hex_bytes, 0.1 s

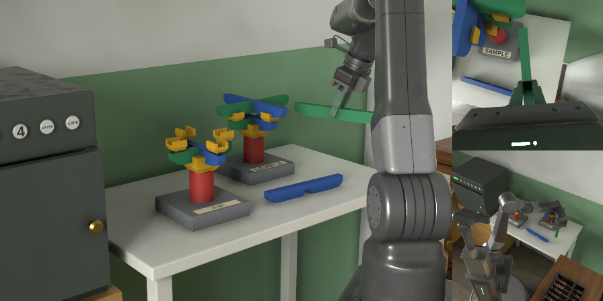R 269 364 1561, -31 93 22, 58 0 82, 18. Base. Camera 1310, 0 28 96, 100 1 0

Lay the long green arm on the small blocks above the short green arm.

85F724753853819723FEF800800800
